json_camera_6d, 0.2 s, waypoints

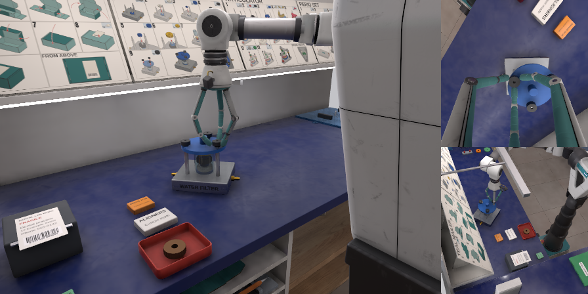R -9 -16 814, 1 94 34, -74 -22 63, 27, tips 0 -20 199, 18 10 199, -17 9 199. Base. Camera 408, -2 -94 -35
{"arm": {"position": [-0.009, -0.016, 0.814], "rotation": [-0.671, 0.265, -0.693, -0.741, -0.222, 0.634], "gripper": 0.027, "thumb": [0.000, -0.020, 0.199], "index": [0.018, 0.010, 0.199], "middle": [-0.017, 0.009, 0.199]}, "base": [0.000, 0.000, 0.000]}

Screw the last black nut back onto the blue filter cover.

{"arm": {"position": [-0.009, -0.016, 0.814], "rotation": [-0.721, 0.248, -0.647, -0.693, -0.239, 0.681], "gripper": 0.020, "thumb": [0.000, -0.016, 0.199], "index": [0.015, 0.009, 0.199], "middle": [-0.013, 0.007, 0.199]}, "base": [0.000, 0.000, 0.000]}
